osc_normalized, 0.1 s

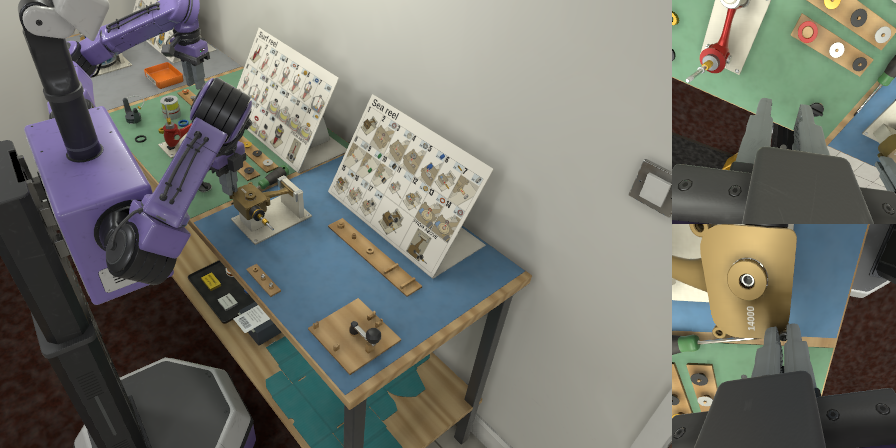R 356 94 114, -1 0 -100, -93 -36 0, 7. L 405 403 257, 0 0 -100, 42 -91 0, 24. Base. Camera -11 -1050 1043, 38 64 -67, 86 -51 0

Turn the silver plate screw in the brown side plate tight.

[-0.002, 0.002, 0.000, -0.001, -0.001, -0.011, 0.63, 0.000, 0.000, 0.000, 0.000, 0.000, 0.000, 0.50, 0.000, 0.000, 0.000]
